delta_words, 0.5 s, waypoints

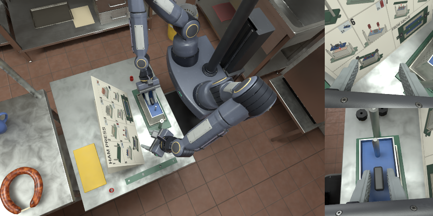R 42 986 423, 26 77 -59, -92 0 -40, 26. L 24 916 203, -57 77 31, 48 0 88, 66. Base. Camera 1102, 9 93 36, 100 -10 0

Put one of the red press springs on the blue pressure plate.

R left 9 up 58 away 13 cw 1 open 22 L right 3 near 5 tipaway 0 B500500500
